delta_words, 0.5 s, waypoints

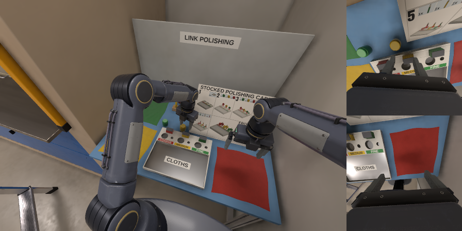R 271 495 278, 0 100 1, 95 0 -32, 110. L 71 619 511, 1 100 -1, 79 -1 -61, 49. Base. Camera 718, 0 73 69, 100 0 0

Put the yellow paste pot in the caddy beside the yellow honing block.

R right 0 tipnear 1 L left 11 down 26 away 38 cw 9 B500500500
